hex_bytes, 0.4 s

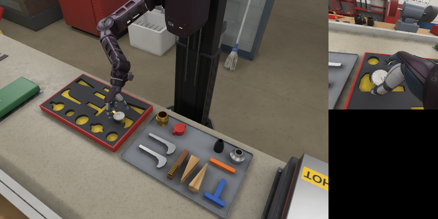R -202 771 708, 32 86 -41, -79 0 -61, 49, tips 12 -3 104, 13 81 105, 5 36 62, -8 34 55, -18 33 50. Base. Camera 849, 0 73 69, 100 0 0

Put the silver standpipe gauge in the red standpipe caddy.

7F2809816800800800660800800800800800800800800800800800800800800800800800800
